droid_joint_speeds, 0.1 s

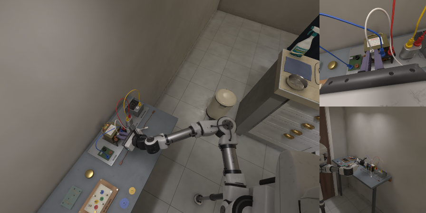R joints 76 97 -96 117 35 -47 74, 852 -149 114, 88 -7 -47, -8 -100 0, 10. Torso joints 607. Base. Camera 575 115 960, 15 -53 -84, -92 -38 7

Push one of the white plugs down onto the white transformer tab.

[-0.03, -0.07, -0.04, -0.04, -0.08, 0.00, 0.00, 1.00, -0.001, 0.000, 0.000, 0.00]
